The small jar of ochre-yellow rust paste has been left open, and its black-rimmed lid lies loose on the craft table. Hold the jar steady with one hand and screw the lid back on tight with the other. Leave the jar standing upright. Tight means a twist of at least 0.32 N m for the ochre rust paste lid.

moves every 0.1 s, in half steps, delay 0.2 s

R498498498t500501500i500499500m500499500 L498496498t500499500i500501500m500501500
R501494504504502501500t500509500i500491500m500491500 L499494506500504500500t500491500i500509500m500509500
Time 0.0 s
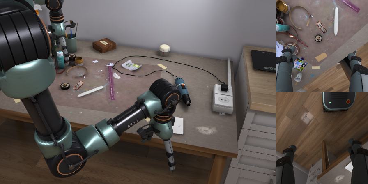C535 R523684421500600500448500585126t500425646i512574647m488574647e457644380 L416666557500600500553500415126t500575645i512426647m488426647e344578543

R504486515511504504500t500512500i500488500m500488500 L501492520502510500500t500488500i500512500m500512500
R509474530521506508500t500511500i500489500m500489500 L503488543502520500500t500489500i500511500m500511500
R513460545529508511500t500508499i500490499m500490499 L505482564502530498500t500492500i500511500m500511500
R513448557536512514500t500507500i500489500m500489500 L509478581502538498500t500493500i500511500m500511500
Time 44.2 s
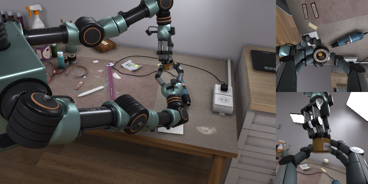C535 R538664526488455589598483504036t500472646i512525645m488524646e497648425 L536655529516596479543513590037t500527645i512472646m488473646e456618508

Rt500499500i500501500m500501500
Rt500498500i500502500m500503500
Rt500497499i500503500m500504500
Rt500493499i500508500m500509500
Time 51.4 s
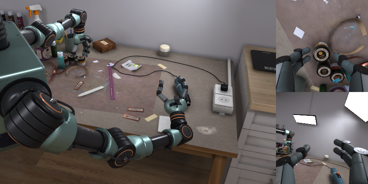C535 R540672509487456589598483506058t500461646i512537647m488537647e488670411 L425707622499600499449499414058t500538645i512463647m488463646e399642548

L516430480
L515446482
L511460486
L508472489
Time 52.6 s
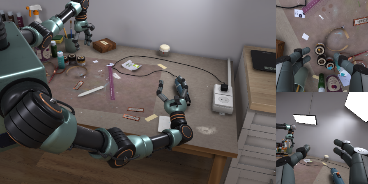C535 R540672509487456589598483506058t500461646i512537647m488537647e488670411 L430687618499600499449499414058t500538645i512463647m488463646e396643548

hold
hold
L499496496
hold
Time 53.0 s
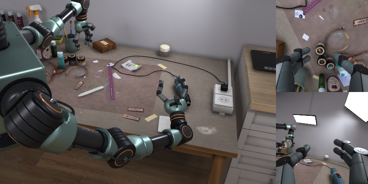C535 R540672509487456589598483506058t500461646i512537647m488537647e488670411 L430687618499600499449499414058t500538645i512463647m488463646e396642548

hold
hold
hold
hold
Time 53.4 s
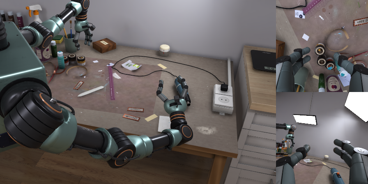C535 R540672509487456589598483506058t500461646i512537647m488537647e488670411 L430687618499600499449499414058t500538645i512463647m488463646e396643548

hold
hold
hold
hold
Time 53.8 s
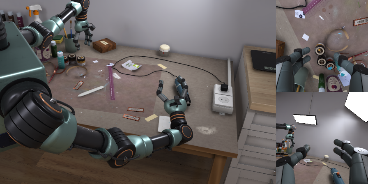C535 R540672509487456589598483506058t500461646i512537647m488537647e488670411 L430687618499600499449499414058t500538645i512463647m488463646e396643548

hold
hold
hold
hold
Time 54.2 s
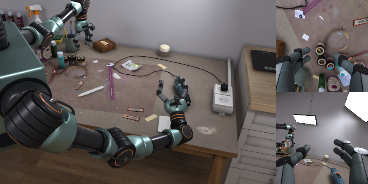C535 R540672509487456589598483506058t500461646i512537647m488537647e488670411 L430687618499600499449499414058t500538645i512463647m488463646e396643548

hold
hold
hold
hold
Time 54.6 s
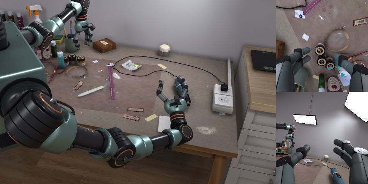C535 R540672509487456589598483506058t500461646i512537647m488537647e488670411 L430687618499600499449499414058t500538645i512463647m488463646e396643548

done
